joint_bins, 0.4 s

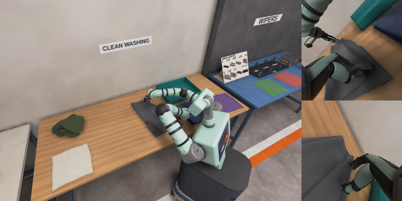R joints 101 39 -67 65 82 -103 92, 727 -150 64, -5 -17 -98, 96 -27 -1, 56, tips 12 6 104, 19 74 107, 3 74 106. L joints 143 22 -103 120 92 -77 145, 399 -94 46, 0 1 -100, -97 24 0, 0, tips 14 -37 102, 18 -50 105, 1 -46 104. Torso joints 117. Base. Camera 33 744 1064, 45 -61 -65, -81 -58 -2

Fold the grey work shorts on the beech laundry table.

119 150 144 151 132 157 70 217 129 129 128 127 126 128 129 127 128 136 132 134 127 140 127 115 0 128 128 128 128 128 128 128 128 128 128 128 128 128
